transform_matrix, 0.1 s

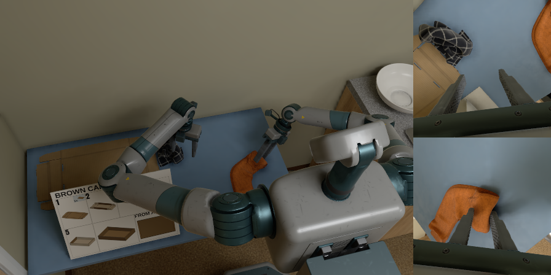R 555 -74 29, -22 48 -85, 35 -77 -53, 36. L 572 262 177, 0 0 -100, -50 -87 0, 74. Base. Camera -306 437 1550, 55 -17 -82, -24 -97 4
right matrix: 0.911 0.350 -0.216 0.555 0.412 -0.775 0.480 -0.074 0.001 -0.526 -0.850 0.029; gripper: 0.036
left matrix: 0.867 -0.499 -0.003 0.572 -0.499 -0.867 -0.001 0.262 -0.002 0.003 -1.000 0.177; gripper: 0.074
base: 0.000 0.000 0.000

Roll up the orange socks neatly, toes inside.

right matrix: 0.911 0.361 -0.198 0.554 0.412 -0.801 0.436 -0.073 -0.002 -0.479 -0.878 0.028
